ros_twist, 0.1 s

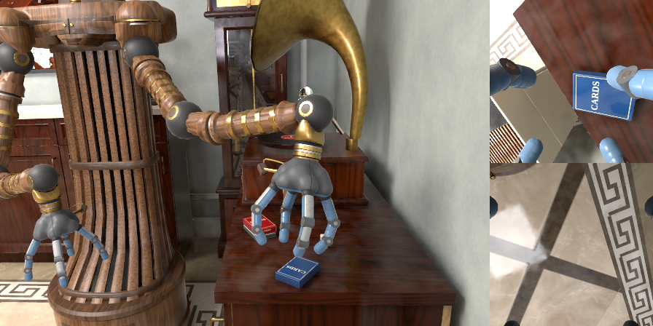R 485 74 600, 4 11 -99, 91 40 8, 195, tips 0 -110 179, 109 0 179, 0 109 179, -109 0 179. L 739 751 809, 30 -20 -93, -94 -21 -26, 107, tips 0 64 178, 63 0 178, 0 -63 178, -63 0 178. Camera 1488 723 1197, -96 -8 -27, -7 100 -4

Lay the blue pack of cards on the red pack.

right_twist: {linear: {x: 0.000, y: 0.000, z: 0.000}, angular: {x: 0.00, y: 0.00, z: 0.00}}
right_gripper: {position: 0.195}
right_thumb: {thumb_x: 0.000, thumb_y: 0.000, thumb_z: 0.000}
right_index: {index_x: 0.000, index_y: 0.000, index_z: 0.000}
right_middle: {middle_x: 0.000, middle_y: 0.000, middle_z: 0.000}
right_ring: {ring_x: 0.000, ring_y: 0.000, ring_z: 0.000}
left_twist: {linear: {x: 0.034, y: -0.014, z: -0.119}, angular: {x: -0.03, y: 0.03, z: -0.01}}
left_gripper: {position: 0.103}
left_thumb: {thumb_x: 0.000, thumb_y: -0.013, thumb_z: 0.007}
left_index: {index_x: 0.000, index_y: 0.000, index_z: 0.000}
left_middle: {middle_x: 0.000, middle_y: 0.013, middle_z: -0.002}
left_ring: {ring_x: 0.000, ring_y: 0.000, ring_z: 0.000}
